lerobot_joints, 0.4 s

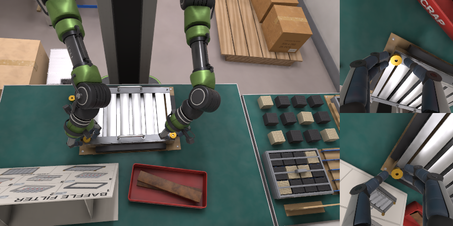R joints -19 1 77 -40 -69 -99, 476 -151 60, -2 0 -100, -64 77 2, 34, tips 0 -26 146, 12 25 147, -12 24 147. L joints 0 0 78 40 -68 100, 472 159 60, -2 1 -100, 37 -93 -1, 32, tips 0 25 146, 12 -25 147, -12 -24 147. Torso joints 829. Base. Camera 787 3 877, -44 16 -88, 9 99 14
{"right_j1.pos": -19.1, "right_j2.pos": 1.3, "right_j3.pos": 77.0, "right_j4.pos": -39.6, "right_j5.pos": -68.6, "right_j6.pos": -99.2, "right_grip.pos": 27, "right_thumb_x.pos": 0.0, "right_thumb_y.pos": -25.9, "right_thumb_z.pos": 145.8, "right_index_x.pos": 11.5, "right_index_y.pos": 25.4, "right_index_z.pos": 146.8, "right_middle_x.pos": -11.5, "right_middle_y.pos": 24.0, "right_middle_z.pos": 146.8, "left_j1.pos": 0.3, "left_j2.pos": 0.4, "left_j3.pos": 78.1, "left_j4.pos": 39.6, "left_j5.pos": -68.2, "left_j6.pos": 99.8, "left_grip.pos": 25, "left_thumb_x.pos": 0.0, "left_thumb_y.pos": 24.9, "left_thumb_z.pos": 145.9, "left_index_x.pos": 11.5, "left_index_y.pos": -24.6, "left_index_z.pos": 146.9, "left_middle_x.pos": -11.5, "left_middle_y.pos": -24.0, "left_middle_z.pos": 146.7, "t1.pos": 828.9, "forward.pos": 0.0, "left.pos": 0.0, "turn_left.pos": 0.0}

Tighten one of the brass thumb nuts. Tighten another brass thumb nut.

{"right_j1.pos": -14.5, "right_j2.pos": -4.2, "right_j3.pos": 82.2, "right_j4.pos": -24.6, "right_j5.pos": -43.7, "right_j6.pos": -140.6, "right_grip.pos": 15, "right_thumb_x.pos": 0.0, "right_thumb_y.pos": -18.7, "right_thumb_z.pos": 145.9, "right_index_x.pos": 11.5, "right_index_y.pos": 18.3, "right_index_z.pos": 146.9, "right_middle_x.pos": -11.5, "right_middle_y.pos": 16.7, "right_middle_z.pos": 146.7, "left_j1.pos": -4.5, "left_j2.pos": -4.9, "left_j3.pos": 82.9, "left_j4.pos": 24.1, "left_j5.pos": -43.5, "left_j6.pos": 141.8, "left_grip.pos": 13, "left_thumb_x.pos": 0.0, "left_thumb_y.pos": 16.1, "left_thumb_z.pos": 145.9, "left_index_x.pos": 11.5, "left_index_y.pos": -16.6, "left_index_z.pos": 147.1, "left_middle_x.pos": -11.5, "left_middle_y.pos": -16.6, "left_middle_z.pos": 146.7, "t1.pos": 828.9, "forward.pos": 0.1, "left.pos": 0.0, "turn_left.pos": 0.0}
